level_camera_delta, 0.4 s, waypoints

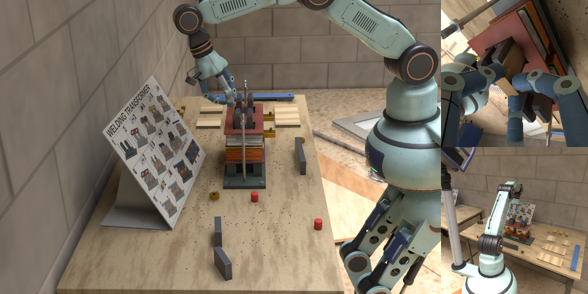R -6 576 1509, 37 93 0, -39 16 91, 18, tips 0 -21 147, 4 3 140, -20 13 147. Base. Camera 802, -2 43 90, 100 4 0

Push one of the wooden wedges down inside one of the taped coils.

R501557500500500502485t500514494i500499500m513481491 B500500500
